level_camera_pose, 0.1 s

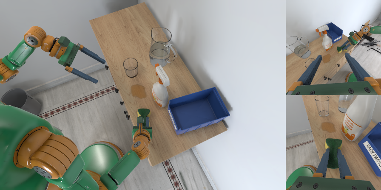R -15 818 227, 4 71 70, 100 0 -5, 25. L -187 574 355, 75 64 -18, -24 0 -97, 80. Camera 1673, -2 92 40, 100 2 0
R496704307504571570600500495025 L453644339575564482476500403080

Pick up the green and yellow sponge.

R494704318506571571600500491022
